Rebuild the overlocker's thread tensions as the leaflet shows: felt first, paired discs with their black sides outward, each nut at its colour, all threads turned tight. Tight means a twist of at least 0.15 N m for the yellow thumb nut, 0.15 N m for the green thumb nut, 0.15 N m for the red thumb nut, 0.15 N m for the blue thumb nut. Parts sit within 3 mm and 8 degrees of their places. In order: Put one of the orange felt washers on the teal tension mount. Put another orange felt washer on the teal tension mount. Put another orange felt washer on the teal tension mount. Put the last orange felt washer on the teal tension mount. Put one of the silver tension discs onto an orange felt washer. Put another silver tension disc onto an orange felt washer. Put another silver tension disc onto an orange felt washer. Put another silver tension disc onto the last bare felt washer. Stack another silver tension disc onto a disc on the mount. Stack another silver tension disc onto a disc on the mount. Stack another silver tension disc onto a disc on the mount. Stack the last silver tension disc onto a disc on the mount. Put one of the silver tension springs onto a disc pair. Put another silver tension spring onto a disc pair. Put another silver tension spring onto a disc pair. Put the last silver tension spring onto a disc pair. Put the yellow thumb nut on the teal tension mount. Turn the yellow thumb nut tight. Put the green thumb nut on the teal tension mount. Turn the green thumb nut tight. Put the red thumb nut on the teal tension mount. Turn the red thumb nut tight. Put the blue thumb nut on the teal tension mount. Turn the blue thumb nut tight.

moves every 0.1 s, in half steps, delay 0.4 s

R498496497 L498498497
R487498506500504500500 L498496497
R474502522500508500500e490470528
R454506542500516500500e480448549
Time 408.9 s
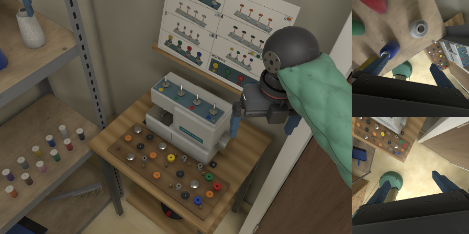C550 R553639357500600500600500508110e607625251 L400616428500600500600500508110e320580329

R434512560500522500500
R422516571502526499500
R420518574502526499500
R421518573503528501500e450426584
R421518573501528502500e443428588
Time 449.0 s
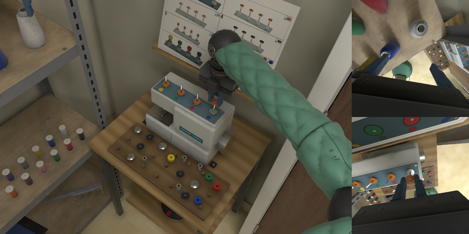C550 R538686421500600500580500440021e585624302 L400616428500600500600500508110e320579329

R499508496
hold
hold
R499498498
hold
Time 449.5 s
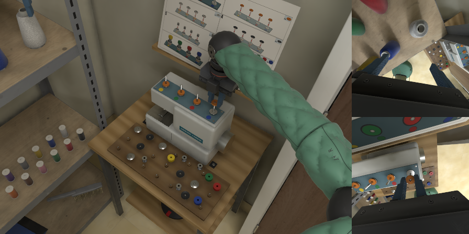C550 R538688421500600500580500440021e585624302 L400616428500600500600500508110e320579329

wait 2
R499508498
R499522498
R499532498
R499530498e487510520
R499522498
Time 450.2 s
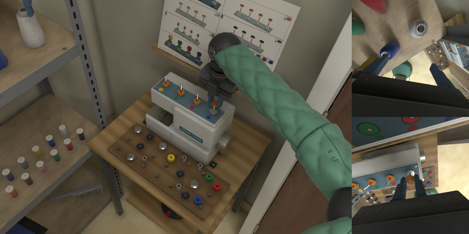C550 R538689421500600500580500440021e585625302 L400616428500600500600500508110e320579329

R499514498
hold
hold
hold
R499496498500500500516
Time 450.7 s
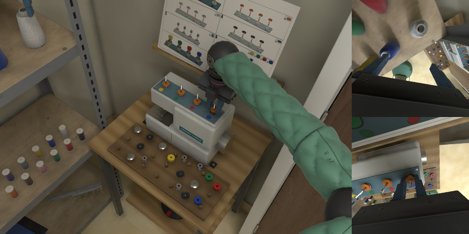C550 R538696421500600500580500440021e585627303 L400616428500600500600500508110e320580329

hold
hold
hold
R495494496
R486486483
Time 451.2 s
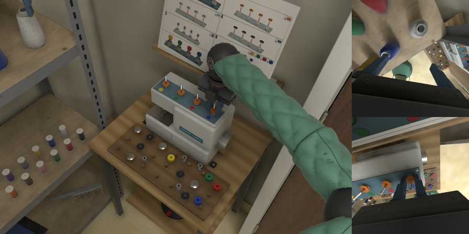C550 R538697421500600500580500440031e585627303 L400616428500600500600500508110e320580329

R470480469
R444474458
R418474459e487486516
R398482472
R388494490
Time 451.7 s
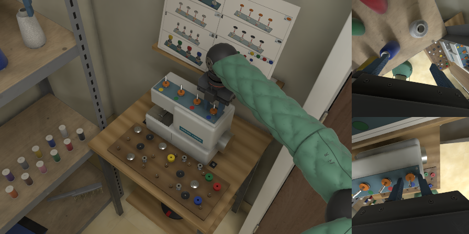C550 R537696419500600500580500440037e585627302 L400616428500600500600500508110e320580329

R388512509
R392522521e436498578
R400530530e432500578
R405534534e429506578
R408544539
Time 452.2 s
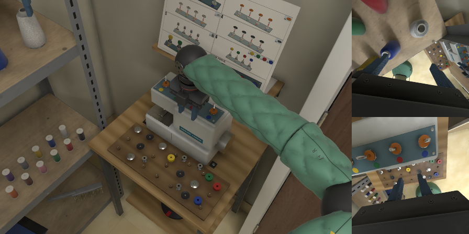C550 R514693413500600500580500440037e583624305 L400616427500600500600500508110e320580329

R414552540
R422562545
R432568545e423536568
R442578546e420544567
R452580544e426550558
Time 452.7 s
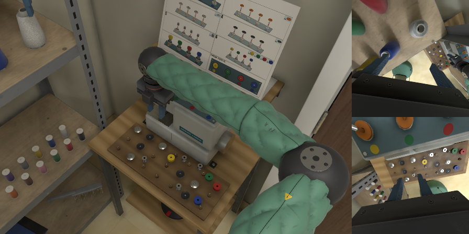C550 R489703423500600499580500440037e568624322 L400616428500600500600500508110e320579329

R465588538e433560551
R477588530e443558540
R490578521
R497566514
R499546506
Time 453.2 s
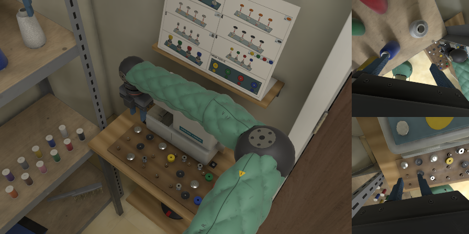C550 R473724435500600499580500440037e551632337 L400616428500600500600500508110e320579329

R500532500
R501518497
R499506498
hold
hold
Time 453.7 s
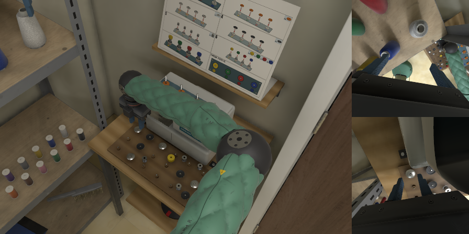C550 R471742439500600499580500440037e543643342 L400616428500600500600500508110e320579329

hold
hold
R501496497
hold
R501496497
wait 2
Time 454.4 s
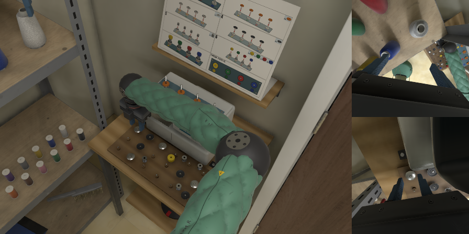C550 R471744439500600500580500440037e543644343 L400616428500600500600500508110e320580329

hold
R499506498
R499516498
R501522497e477520513
R499520498
R497510499
R498502497
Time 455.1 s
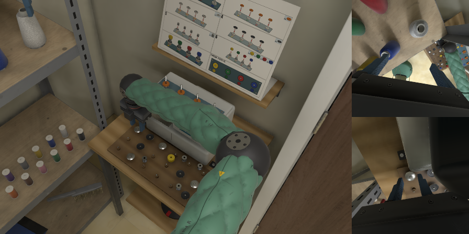C550 R471744439500600500580500440037e543645343 L400616428500600500600500508110e320580329

hold
hold
R499496498502500499497
hold
hold
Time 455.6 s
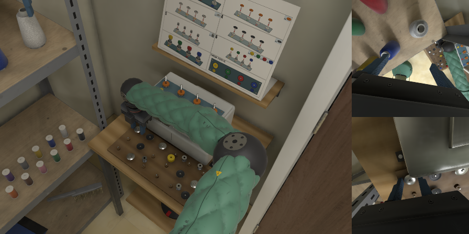C550 R472749439500600500580500440037e542646343 L400616428500600500600500508110e320579329

R498496497500500500497
hold
R499496498500500500497
hold
R499496498500500500497
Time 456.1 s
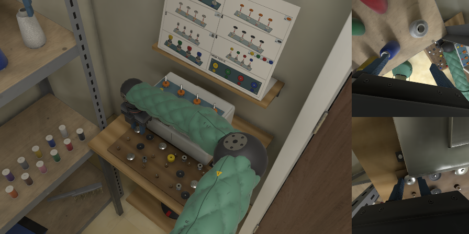C550 R472749439500600500580500440031e542646343 L400616428500600500600500508110e320579329

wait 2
R498492497
R498476497
R499456498
R501426494
R503404491e503466498
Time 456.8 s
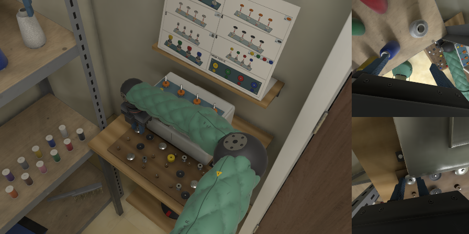C550 R472749439500600500580500440029e542646343 L400616428500600500600500508110e320579329

R508392487e505458497
R508390487e507460493
R513392487e507464493
R518392491e506468494
R520390494e504464492
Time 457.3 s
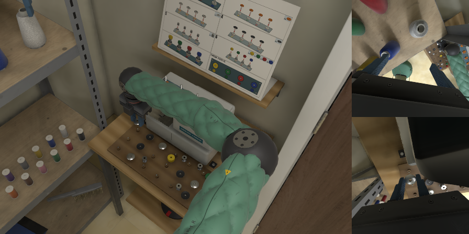C550 R472733438500600501580500440029e545640341 L400616428500600500600500508110e320579329

R524392496e503468493
R529390500e501470494
R535396506e498474497
R546404515e493474500
R554418527
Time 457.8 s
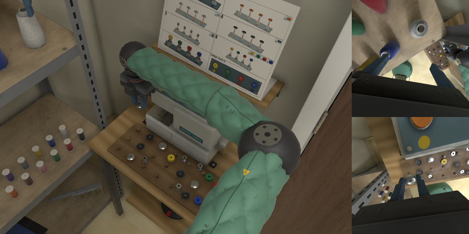C550 R477706436500600501580500440029e551627336 L400616428500600500600500508110e320579329

R561446541
R559480545
R547508543
R535520535
R520520523
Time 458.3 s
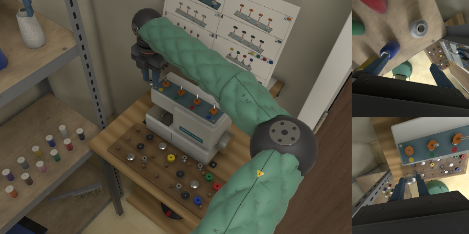C550 R488682441500600500580500440029e555618332 L400616428500600500600500508110e320579329

R510512512
R502504503
hold
hold
hold
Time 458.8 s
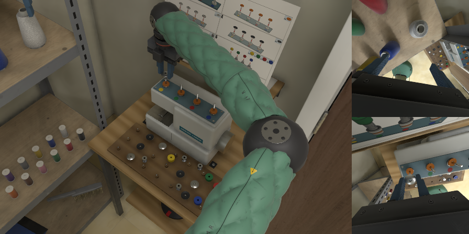C550 R498686450500600500580500440029e552621334 L400616428500600500600500508110e320579329

hold
hold
hold
R496496498
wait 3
R499498496500500500493
R499502496e479506516
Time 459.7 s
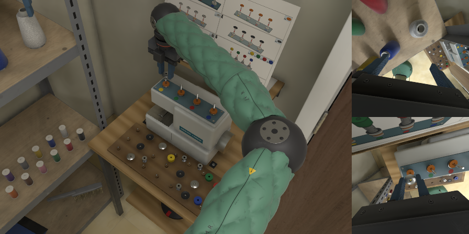C550 R499686451500600500580500440029e552622334 L400616428500600500600500508110e320579329

R499506496
R498508497
hold
hold
R499496498
hold
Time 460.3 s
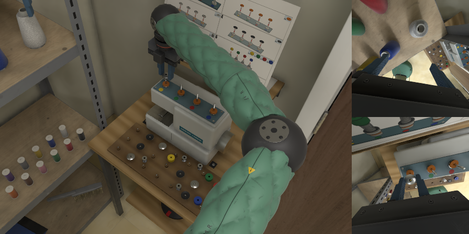C550 R499688451500600500580500440029e552621334 L400616428500600500600500508110e320579329

R498498497
R498516497
R499532498
R497536499
R497526499
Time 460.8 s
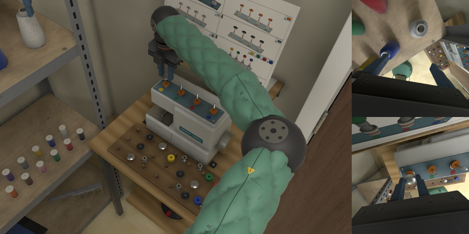C550 R499689451500600500580500440029e552622335 L400616428500600500600500508110e320579329

R498514497
hold
hold
hold
R498494497500500500510
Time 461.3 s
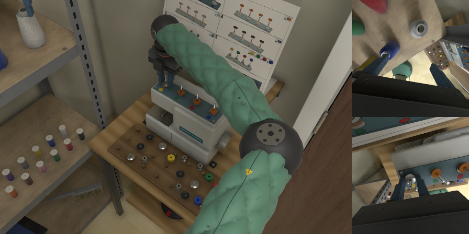C550 R498697451500600500580500440029e552625335 L400616428500600500600500508110e320579329

R499496498500500500509
R499496498
hold
R496494493
R485486481
R474478464
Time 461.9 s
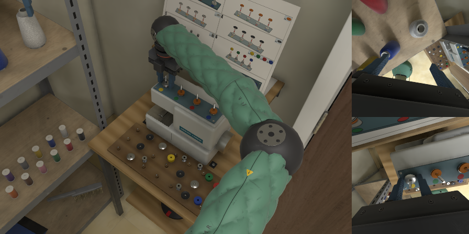C550 R498697451500600500580500440037e552626335 L400616428500600500600500508110e320579329

R456474440e506488494
R439476418e513484487
R431488406e512492490
R432508408e508504494
R437534412
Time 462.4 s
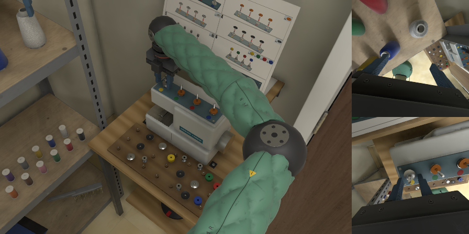C550 R496695448500600500580500440038e554624334 L400616428500600500600500508110e320579329

R442554419
R449576430
R455586439e488538518
R463598448e486540519
R471598459e483544521
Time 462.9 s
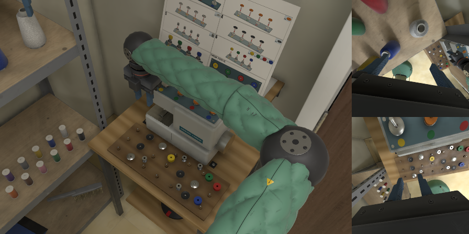C550 R480696426500600501580500440038e560621328 L400616427500600500600500508110e320579329

R479606468e483550521
R484598479500500500500
R491586487
R493574490
R497552495
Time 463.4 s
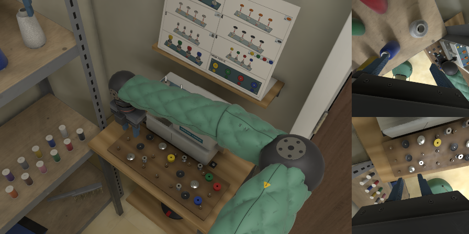C550 R470719411500600500580500440038e561629329 L400616428500600500600500508110e320579329

R498536497e483520514
R499518498e483512514
R499504498e486514512
R499498498
hold
